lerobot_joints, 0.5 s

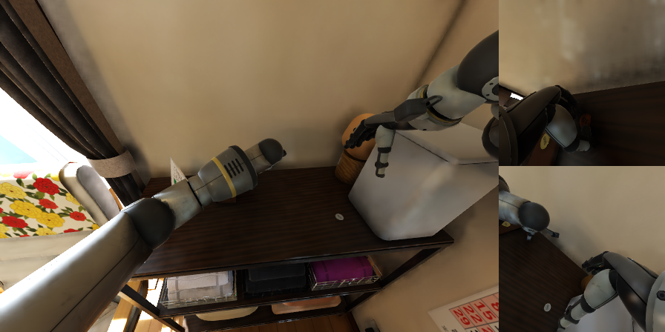R joints 80 69 -25 135 -108 100 -129, 532 -271 221, 0 0 -100, 100 0 0, 81, tips 13 -10 103, 18 89 104, 3 90 105, -11 90 102, -24 88 86. L joints 87 -1 -68 70 19 -105 94, 716 -44 2, 0 0 -100, -77 -64 0, 16, tips 14 -19 90, 14 -60 92, 5 -36 62, -8 -34 55, -18 -33 50. Torso joints 170. Camera 275 -9 417, 78 -8 -62, -10 -99 0
{"right_j1.pos": 79.6, "right_j2.pos": 69.4, "right_j3.pos": -25.3, "right_j4.pos": 134.7, "right_j5.pos": -107.6, "right_j6.pos": 100.0, "right_j7.pos": -129.0, "right_grip.pos": 100, "right_thumb_x.pos": 12.5, "right_thumb_y.pos": -10.3, "right_thumb_z.pos": 103.3, "right_index_x.pos": 17.8, "right_index_y.pos": 89.0, "right_index_z.pos": 104.3, "right_middle_x.pos": 3.3, "right_middle_y.pos": 89.6, "right_middle_z.pos": 105.3, "right_ring_x.pos": -10.6, "right_ring_y.pos": 89.9, "right_ring_z.pos": 102.2, "right_little_x.pos": -23.7, "right_little_y.pos": 87.8, "right_little_z.pos": 85.8, "left_j1.pos": 86.8, "left_j2.pos": -0.6, "left_j3.pos": -67.8, "left_j4.pos": 70.4, "left_j5.pos": 18.9, "left_j6.pos": -105.3, "left_j7.pos": 94.3, "left_grip.pos": 20, "left_thumb_x.pos": 14.1, "left_thumb_y.pos": -19.1, "left_thumb_z.pos": 90.4, "left_index_x.pos": 13.9, "left_index_y.pos": -59.6, "left_index_z.pos": 91.6, "left_middle_x.pos": 5.5, "left_middle_y.pos": -36.5, "left_middle_z.pos": 62.3, "left_ring_x.pos": -8.3, "left_ring_y.pos": -33.7, "left_ring_z.pos": 55.3, "left_little_x.pos": -18.0, "left_little_y.pos": -33.0, "left_little_z.pos": 50.1, "t1.pos": 170.1}

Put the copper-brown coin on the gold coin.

{"right_j1.pos": 79.6, "right_j2.pos": 69.3, "right_j3.pos": -25.3, "right_j4.pos": 134.6, "right_j5.pos": -107.6, "right_j6.pos": 100.0, "right_j7.pos": -129.1, "right_grip.pos": 100, "right_thumb_x.pos": 12.5, "right_thumb_y.pos": -10.3, "right_thumb_z.pos": 103.3, "right_index_x.pos": 17.8, "right_index_y.pos": 89.0, "right_index_z.pos": 104.3, "right_middle_x.pos": 3.3, "right_middle_y.pos": 89.6, "right_middle_z.pos": 105.3, "right_ring_x.pos": -10.6, "right_ring_y.pos": 89.9, "right_ring_z.pos": 102.2, "right_little_x.pos": -23.7, "right_little_y.pos": 87.8, "right_little_z.pos": 85.8, "left_j1.pos": 86.2, "left_j2.pos": -0.8, "left_j3.pos": -68.0, "left_j4.pos": 69.8, "left_j5.pos": 18.5, "left_j6.pos": -104.5, "left_j7.pos": 94.5, "left_grip.pos": 20, "left_thumb_x.pos": 14.1, "left_thumb_y.pos": -20.1, "left_thumb_z.pos": 90.4, "left_index_x.pos": 13.9, "left_index_y.pos": -59.0, "left_index_z.pos": 91.3, "left_middle_x.pos": 5.5, "left_middle_y.pos": -36.5, "left_middle_z.pos": 62.4, "left_ring_x.pos": -8.3, "left_ring_y.pos": -33.7, "left_ring_z.pos": 55.3, "left_little_x.pos": -17.6, "left_little_y.pos": -32.9, "left_little_z.pos": 49.6, "t1.pos": 170.0}
